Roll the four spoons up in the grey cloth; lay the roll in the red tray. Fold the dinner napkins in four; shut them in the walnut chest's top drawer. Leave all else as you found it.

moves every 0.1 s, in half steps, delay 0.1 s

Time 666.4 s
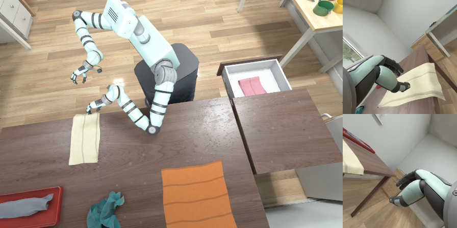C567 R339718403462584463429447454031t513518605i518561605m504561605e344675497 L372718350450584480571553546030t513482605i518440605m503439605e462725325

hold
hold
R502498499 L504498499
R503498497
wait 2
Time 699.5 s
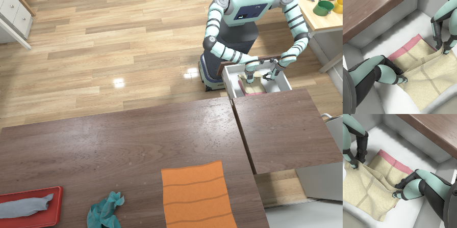C567 R629757426518583552512551415000t512531606i522539604m504542606e550694454 L660757431468583545488449585000t513467606i517455606m503458607e721721487

R504518473 L504516473
R505516475500500500500 L505516475
R504514476 L504516476
R502512477 L502514477
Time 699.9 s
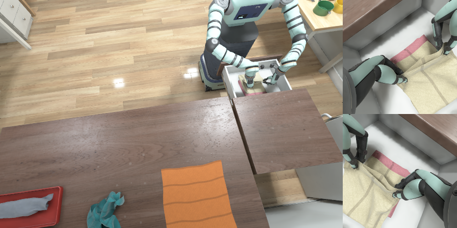C567 R630762420518583553512552415000t512531606i522539604m504542606e555697454 L661762424467583546488448585000t513467606i517455606m503458607e717722485

R502508483 L503508485500500500500
R501506492500500500500 L502504490
R500502497
hold
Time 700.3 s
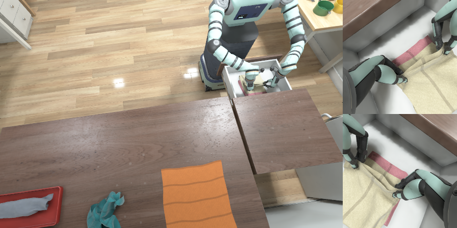C567 R631764417518583553512552415000t512531606i522539604m504542606e558699454 L661764421467583546488448585000t513467606i517455606m503458607e714722484

hold
hold
Rt502517494i495493497m499495497 Lt501484494i500510496m501505496
Rt502506497i496503500m499504498 Lt500495497i501501498m500496498
Rt502493499i497514501m499512499 Lt500509499i501490500m500484501
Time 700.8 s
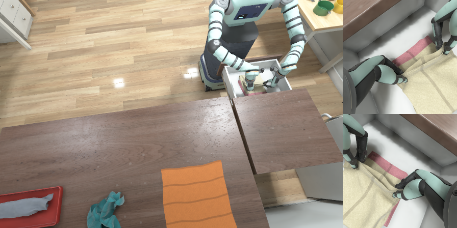C567 R631764417518583553512552415000t511532605i520540605m503543606e558699454 L661764421467583546488448585000t513467606i517455606m503458606e714722484

Rt502488499i499518501m500512499 Lt499514499i501486500m500487500
Rt502486500i499519500m500513500 Lt499515499i500487499m501487499
Rt500492500i500511499 Lt499509500i500493500
Ri500503499m500504500 Lt500503500i500498500
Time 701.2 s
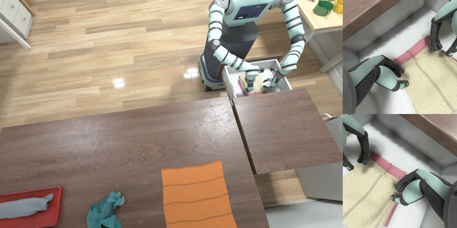C567 R631764417518583553512552415024t513521605i518558606m503556605e558699454 L662764421467583546488448585023t513478604i518442605m503443605e714722484

Lm500499500
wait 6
R498496501499500498500 L500496500497500500500
R500494500496500498500 L500494497494500499500
R501492494490500498500 L501492494492500499500
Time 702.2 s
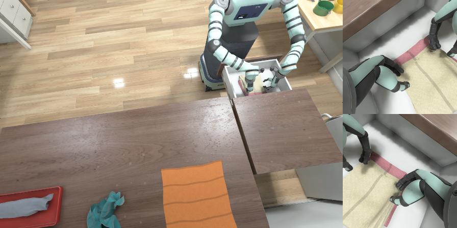C567 R631764416519583553512551415027t513519604i518559605m503559605e558699454 L662764421467583545488449585026t513480605i518441606m504441605e714722484

R502492490485500497500 L502492490486500499500
R501490489480500498500 L503492487480500498500
R501490486477500498500 L503490487476500496500
R503488487476500496500 L501486489476500496500
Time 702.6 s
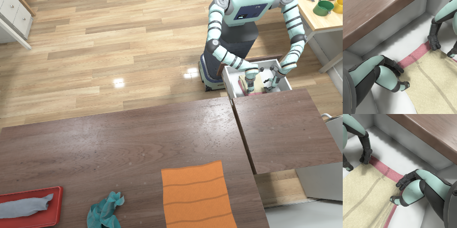C567 R631763414520588544513542410027t513519604i518559605m503559605e556699454 L662763418468588536487458590026t513480605i518441606m504441605e715723485

R501484492479500497500 L499484493479500497500
R500478497482500497500 L500478497482500497500
R500470503485500497500 L500472503485500497500
R499464508486500499500e487480500 L499466508486500499500
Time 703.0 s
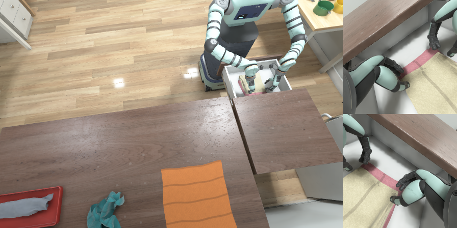C567 R631760411522593529513527405027t513520604i518559605m503559605e553698454 L662760415471593522487474595026t513480605i518441606m504441605e717724487

R497460513486500499500 L499460511487500497500
R497456515489500499500 L499454514489500499500
R497450515490500498500 L498448517489500499500
R497444515490500498500 L498444517490500498500
